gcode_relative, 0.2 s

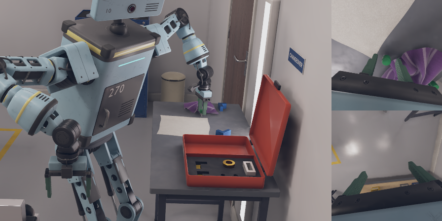R 275 -502 117, -1 -1 -100, 78 62 -1, 110. L 157 607 32, 0 -1 -100, -78 63 0, 48. Base. Camera 1173 -1378 887, -50 79 -36, 84 54 4

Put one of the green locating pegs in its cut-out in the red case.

T2 G91 G1 X-0.1 Y-0.1 Z-2.5 A0.0 B0.0 C0.0 S47.0
